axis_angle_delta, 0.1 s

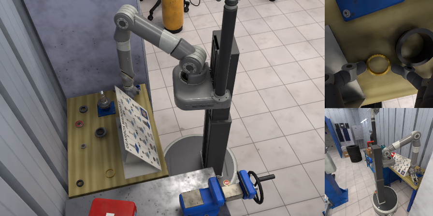R 446 -141 13, 5 -1 -100, -16 -99 0, 52, tips 0 -39 163, 30 125 157, 0 37 164, -30 124 158. Base. Camera 199 1192 1513, 2 -65 -76, -100 3 -6

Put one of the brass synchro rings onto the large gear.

position: -0.1 0.0 -0.4; rotation: -0.17 -0.96 -0.23 0.2; gripper: 4.8; thumb: 0.0 0.1 -0.4; index: 0.0 0.0 0.0; middle: 0.0 -0.4 -0.4; ring: 0.0 0.1 -0.1
base: 0.0 0.0 0.0
